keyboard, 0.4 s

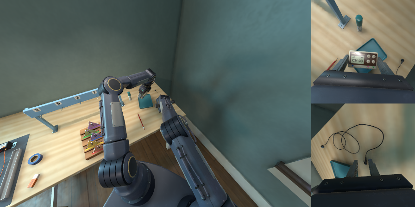R 29 688 592, -13 88 46, 24 48 -84, 32. L -110 597 670, -32 93 18, 49 0 87, 85. Camera 717, 0 73 68, 100 0 0

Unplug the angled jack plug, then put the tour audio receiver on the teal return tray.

R> d11 r49 s39 k1 l1 L> d4 f23 w7 x10
